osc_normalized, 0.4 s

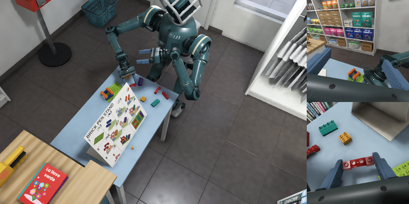R 480 -13 71, 23 68 -70, 95 -33 -1, 62. L 446 32 363, 63 -75 -20, -77 -56 -31, 110. Base. Camera 1188 724 1447, -43 -33 -84, -66 75 5

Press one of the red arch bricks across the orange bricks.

[0.416, -0.328, 0.106, -0.007, -0.003, 0.173, 0.05, 0.000, 0.000, 0.000, 0.000, 0.000, 0.000, -1.00, 0.000, 0.000, 0.000]
